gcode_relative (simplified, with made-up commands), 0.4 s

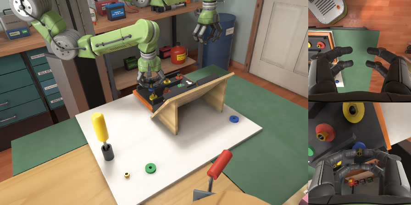R 351 -31 49, -11 18 -98, -87 -49 0, 10, tips 18 -13 131, 18 12 131, -18 6 130, -18 -6 130. L 507 242 156, 0 0 -100, 51 86 0, 30, tips 18 23 131, 18 -23 131, -18 -22 130, -18 23 131. Base. Camera 778 -715 529, -43 69 -59, 88 48 -7

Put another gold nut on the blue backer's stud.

T1 G91 G1 X-0.1 Y-0.5 Z2.4 A0.0 B0.0 C0.0 S15.8
T1 M100 (thumb) 0.0 -5.2 0.5
T1 M100 (index) 0.0 4.0 -0.1
T1 M100 (middle) 0.0 5.1 0.4
T1 M100 (ring) 0.0 -5.1 0.4
T2 G91 G1 X0.0 Y0.0 Z0.0 A0.0 B0.0 C0.0 S29.8
